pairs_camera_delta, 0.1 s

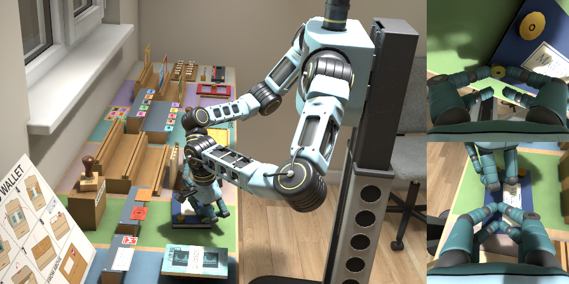R -44 140 1464, 5 94 -33, -99 0 -13, 0, tips 18 -6 130, 19 7 130, -19 9 130, -19 -5 130. L -10 213 1384, 9 86 51, -55 -38 74, 17, tips 19 17 108, 19 -16 108, -19 -14 107, -19 15 107. Base. Camera 795, 6 -90 -42

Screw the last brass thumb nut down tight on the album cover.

R: position x=+0 y=+2 z=+1 rotation rx=+0.1 ry=+0.0 rz=-0.1 thumb thumb_x=+0 thumb_y=+1 thumb_z=-1 index index_x=+0 index_y=-3 index_z=-2 middle middle_x=+0 middle_y=-2 middle_z=-1 ring ring_x=+0 ring_y=+2 ring_z=-1 | L: position x=+0 y=+1 z=-1 rotation rx=-0.1 ry=+1.9 rz=+0.8 grip=-16 thumb thumb_x=+0 thumb_y=-6 thumb_z=-5 index index_x=+0 index_y=+11 index_z=-6 middle middle_x=+0 middle_y=+8 middle_z=-5 ring ring_x=+0 ring_y=-8 ring_z=-5 | base forward=+0 left=+0 turn_left=+0.0
